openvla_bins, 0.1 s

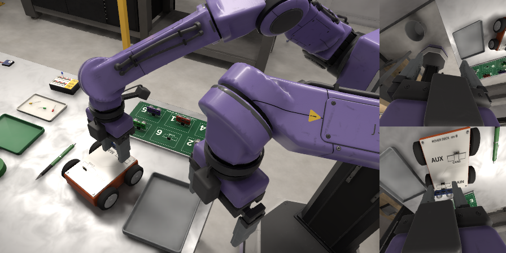R -175 56 683, -6 69 72, -80 -47 38, 45. L 43 127 444, -6 70 72, -57 -61 55, 94. Camera 639, 6 -70 -72

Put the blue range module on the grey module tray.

128 126 125 128 128 128 107 128 128 128 128 128 128 255
